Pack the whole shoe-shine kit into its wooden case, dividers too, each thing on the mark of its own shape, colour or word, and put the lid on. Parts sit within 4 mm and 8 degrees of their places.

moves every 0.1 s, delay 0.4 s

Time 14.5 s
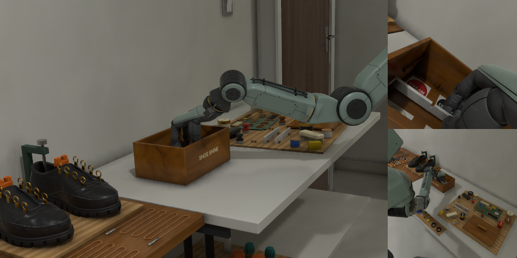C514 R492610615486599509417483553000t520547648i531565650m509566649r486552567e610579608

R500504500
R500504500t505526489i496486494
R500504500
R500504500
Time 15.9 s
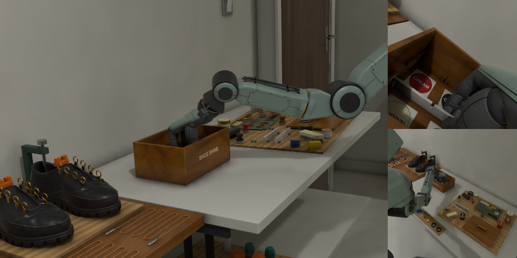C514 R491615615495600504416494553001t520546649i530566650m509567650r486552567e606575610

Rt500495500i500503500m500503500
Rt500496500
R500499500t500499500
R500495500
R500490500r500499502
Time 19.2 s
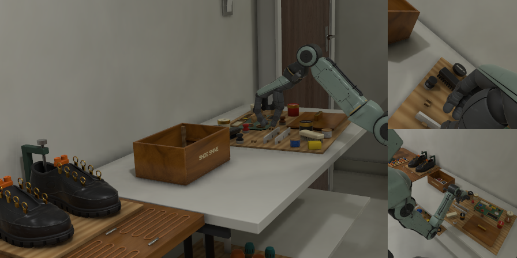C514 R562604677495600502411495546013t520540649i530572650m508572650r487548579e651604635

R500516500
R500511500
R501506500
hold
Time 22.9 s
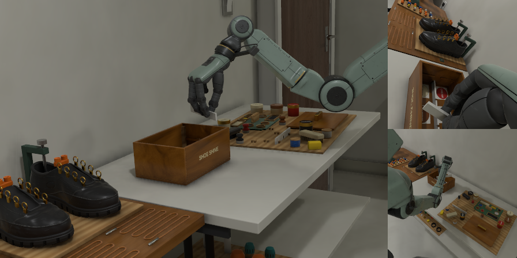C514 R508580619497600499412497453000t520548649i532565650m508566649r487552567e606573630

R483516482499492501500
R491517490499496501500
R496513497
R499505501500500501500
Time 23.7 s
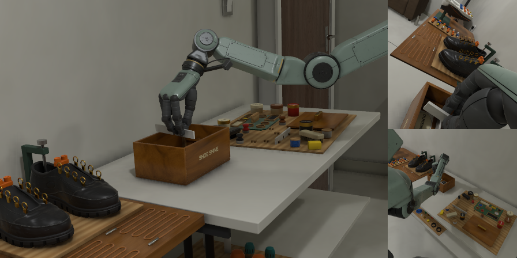C514 R491588601497600497430496429000t520548649i530565650m508566649r487552567e593555623

R501509502496502502500
R500512501497500502500
R501517502497495503500
R502519503495490504500
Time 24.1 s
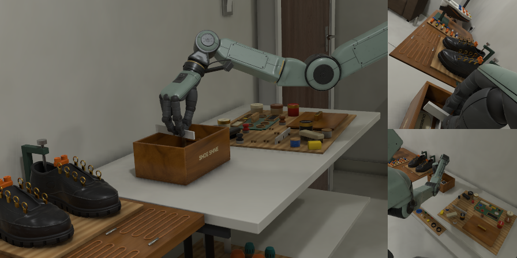C514 R491589601496600495429493430000t520548649i530565650m508566649r487552567e593556624

R503521504494488504500
R502521504494488503500
R501520503496491502500
R500517502498495501500
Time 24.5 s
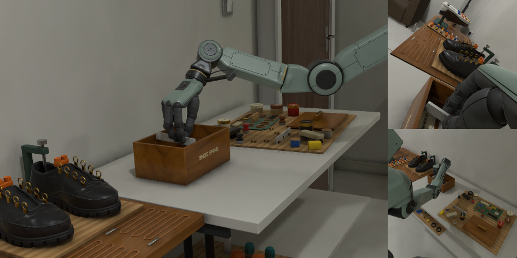C514 R491595602492599489433487427000t520548649i530565650m508566649r487552567e596560626

R501511500
hold
R500500500500499500500
hold
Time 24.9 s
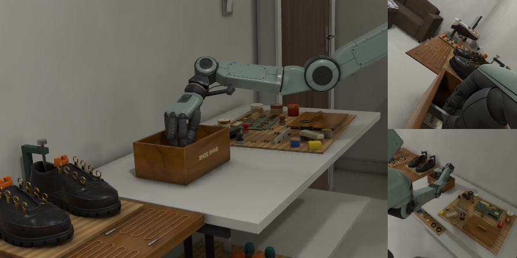C514 R492604603490598481446479419000t520548649i530565650m508566649r487552567e595558630

hold
R500504500
R500508500501501500500
R500508500
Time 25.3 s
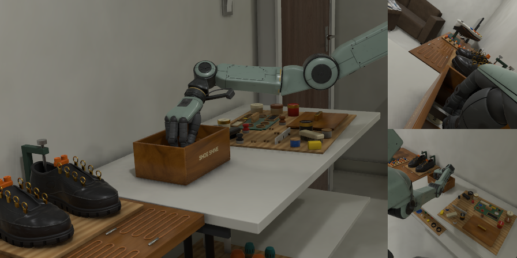C514 R492606603490598480447478418000t520548649i530565650m508566649r487552567e594557630

R500505500
R500503501
R501501502
R501501502
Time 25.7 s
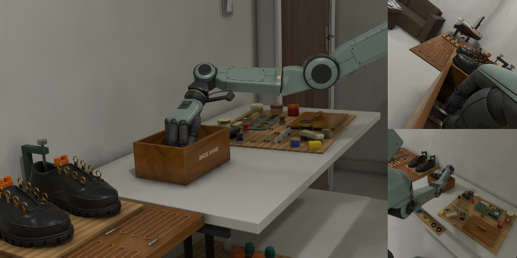C514 R492608603491598481446479418000t520548649i530565650m508566649r487552567e594557630

R501501502
R501502502
hold
R500502500501500498500
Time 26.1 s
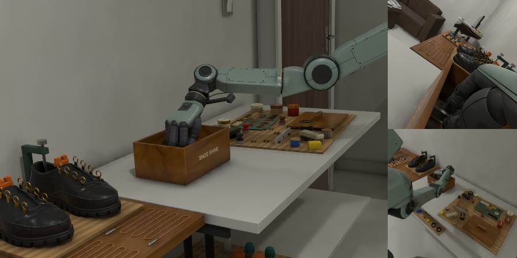C514 R492609603490598481446479418000t520548649i530565650m508566649r487552567e595557630

R500502499503500497500
hold
hold
hold
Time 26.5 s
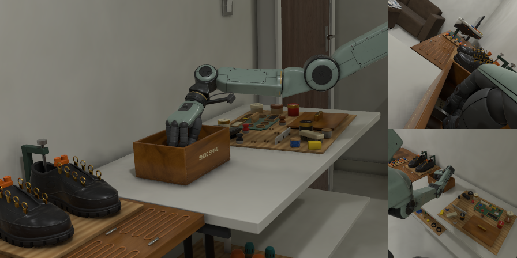C514 R492609604491598481446479418000t520548649i530566650m508566649r487552567e595558631

R498503498504500496500
R497504497508500493500
R498503498506500494500
R499503499
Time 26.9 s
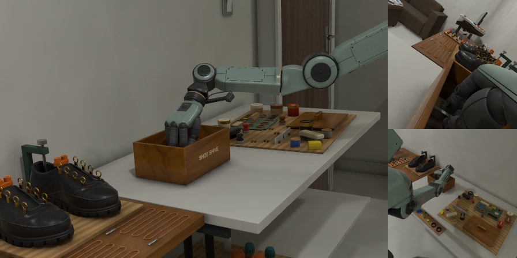C514 R492609604493598483446482418000t519548649i530566650m508566649r487552567e594556630

R500504500
hold
R499503500
hold
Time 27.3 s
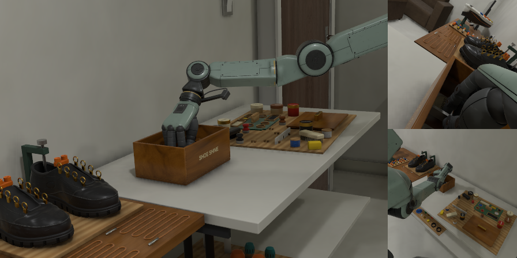C514 R492610603500600491445492417000t519548649i530565650m508566649r487552567e589546628

R499502501500500501500
R499502501
R499503501
R500503500501500500500
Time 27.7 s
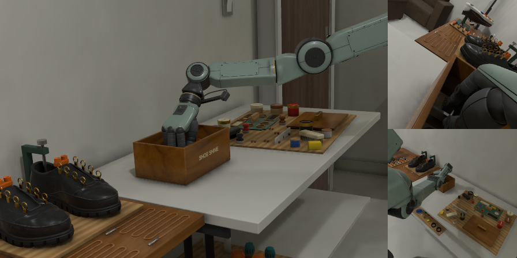C514 R492611603500600491445493417000t520548649i530565650m508566649r487552567e589544628

hold
hold
R500500500
hold
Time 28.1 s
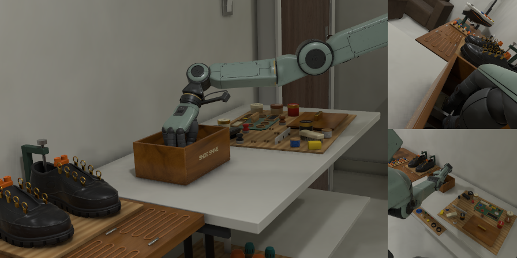C514 R492612603499600491445492417000t520548649i530566650m508566649r487552567e589545628

hold
hold
R500500500
hold
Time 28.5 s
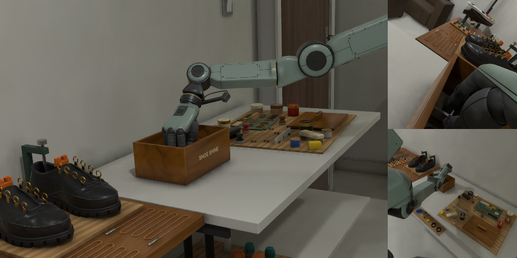C514 R492612603499600492445493417000t520548649i530565650m508566649r487552567e589547627

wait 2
Rt505526489i497485493m499490495
Rt502513496i499493497m500495498
Rt500499500i501500500m501500500
Ri500501500m500501500
hold
Rt500500499i499501500m499501500
Rt500499500i500501500m500501500
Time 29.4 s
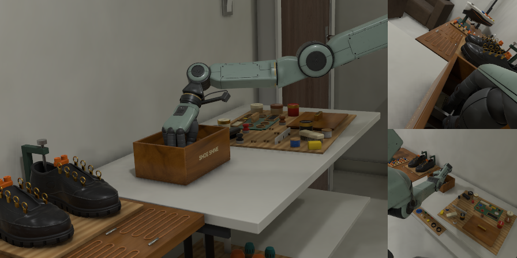C514 R492612603499600492445493417000t520547649i530566650m508567649r487552567e590547627

Rt500495500i500506500m500505500r500499501
Rt500493500m500506500r500498505
Rt500495499i500504499r500497508
Rt500498500m500501501r500497508
R500498500501500502500i501499500m500499500r500499506
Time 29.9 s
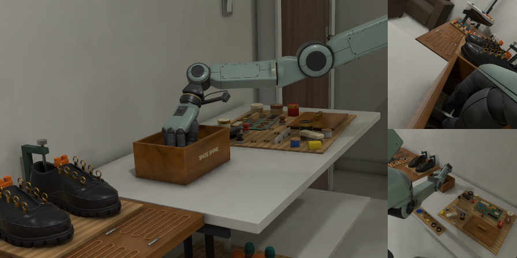C514 R492612603499600492445493417004t520545649i530568651m508568649r487552567e590547627

R500496500502500504500t500501500m500498500r500500504
R499494501503500506500t500501500r500500503
R497493503505500508500
R492495505506500509500
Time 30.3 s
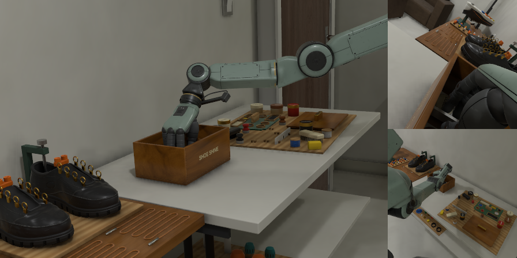C514 R492612603499600492445493417015t520539648i530573650m508574650r487549575e590547627

R486498508507500510500
R483500510507500510500
R483501510507500510500
R485500508506500509500
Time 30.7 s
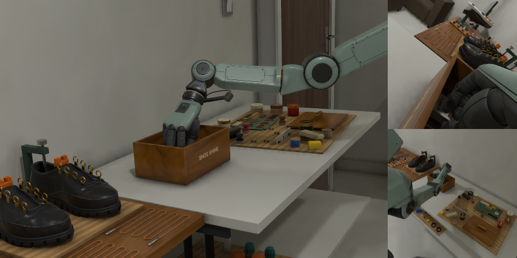C514 R491609604490600497446493416013t520540649i531572650m508572650r487548579e594557626

R489501506504500507500
R494503503502500504500
R498506502501500502500
R500505500
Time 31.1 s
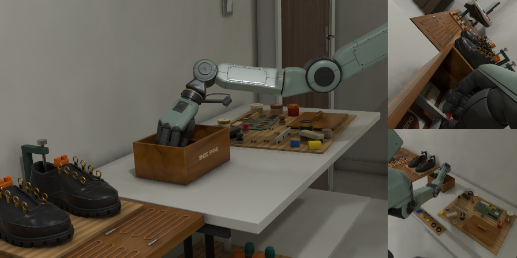C514 R483609608476597508447494416013t520540649i531572650m508572650r487548579e595558625

R500502500
hold
R500500500
Ri500499500
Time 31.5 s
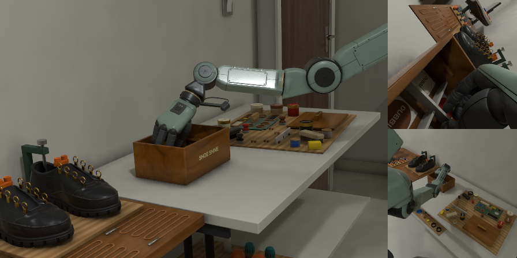C514 R480610610469594512447494415013t520540649i531572650m508572650r487548579e595559625

Rt500504500i500495500m500497500
Rt500505500i500494500m500496500
Rt500505500i500494500m500495500
Rt500505500i500494500m500495500
Rt500503500i499498499m500495500
Rt500500499i499499499m500495500
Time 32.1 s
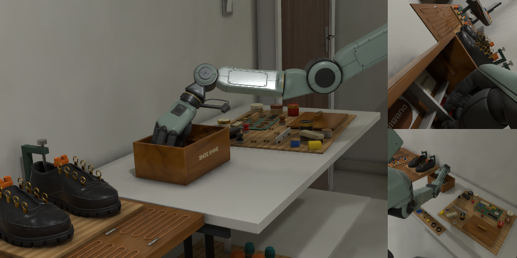C514 R480611610469594512447494415009t520542649i531569650m508571650r487548579e595559625

Rt500508497i498494498m500498498
Rt502519493i498489496m500494495r500500497
Rt503528489i497485494m499489493r500500496
Rt503528489i497485494
